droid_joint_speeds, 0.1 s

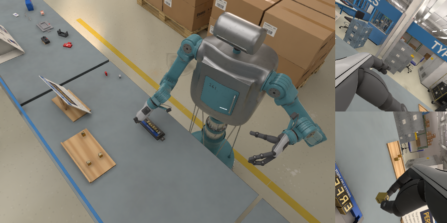R joints 13 19 -16 126 -17 -100 5, 436 -311 84, -1 -50 -87, 100 -5 1, 5, tips 15 32 124, 16 61 126, 6 44 65. L joints 2 52 36 139 78 -61 88, 417 281 384, 39 -89 -25, -90 -42 8, 96, tips 15 12 123, 21 -106 124, 4 -106 125. Torso joints 357. Base. Camera 1039 290 1251, -51 -34 -79, -59 80 3

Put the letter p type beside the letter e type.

[-0.30, -0.12, -0.18, 0.12, -0.48, -0.14, 0.33, 1.00, 0.000, 0.000, 0.000, 0.000, 0.000, 0.000, 0.000, 0.000, 0.000, 0.01, 0.01, -0.01, -0.01, -0.01, 0.01, 0.00, 0.00, 0.000, 0.000, 0.000, 0.000, 0.000, 0.000, 0.000, 0.000, 0.000, 0.000, 0.000, 0.000, 0.00]
